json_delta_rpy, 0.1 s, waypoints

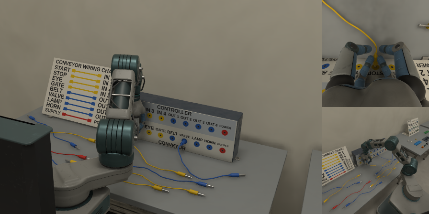R 638 54 862, 0 0 -100, 72 69 0, 27, tips 0 -26 158, 27 0 158, 0 19 160, -18 0 159. Base. Camera -749 -604 1625, 86 33 -38, 37 -93 5

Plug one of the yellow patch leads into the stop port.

{"arm": {"position": {"x": 1.7, "y": -0.3, "z": 0.0}, "rotation": {"roll": 0.0, "pitch": 0.2, "yaw": 0.0}, "grip": 0.16, "thumb": {"thumb_x": 0.0, "thumb_y": 0.1, "thumb_z": 0.0}, "index": {"index_x": 0.0, "index_y": 0.0, "index_z": -0.1}, "middle": {"middle_x": 0.0, "middle_y": -1.0, "middle_z": 0.0}, "ring": {"ring_x": 1.0, "ring_y": 0.0, "ring_z": 0.0}}, "base": {"forward": 0.6, "left": 0.0, "turn_left": 0.0}}
